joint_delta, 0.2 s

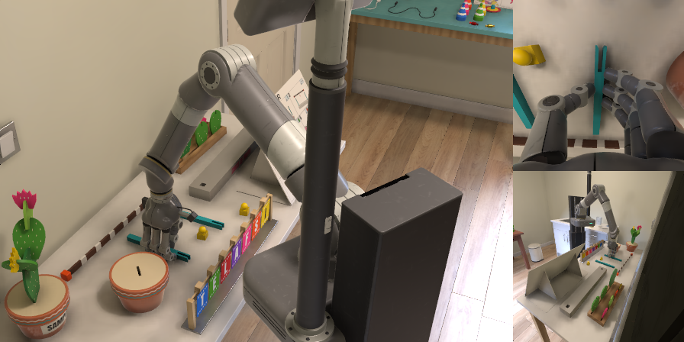R joints -7 53 9 98 -24 34 -103, 600 131 824, 0 0 -100, -49 87 0, 11, tips 0 -17 175, 30 16 178, 0 16 178, -30 17 178. Torso joints 840. Base. Camera -663 688 2001, 68 -47 -56, -56 -83 1

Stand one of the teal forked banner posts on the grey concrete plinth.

R500500500500500500500489t500518493i500490496m500490496r500490496
